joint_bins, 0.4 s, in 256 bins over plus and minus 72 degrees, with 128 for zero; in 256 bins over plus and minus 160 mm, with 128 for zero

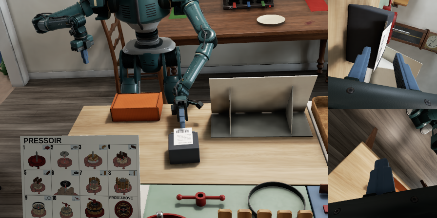R joints 60 68 -57 133 85 -101 2, 327 -262 218, 0 -1 -100, -86 51 -1, 0. L joints 62 26 -99 56 -30 -41 35, 725 235 85, 98 8 -20, 20 1 98, 39. Torso joints 430. Base. Camera 2100 371 1021, -84 -13 -52, -9 99 -9

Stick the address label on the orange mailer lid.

128 128 128 128 128 128 128 0 128 123 129 117 126 132 131 0 128 128 128 128
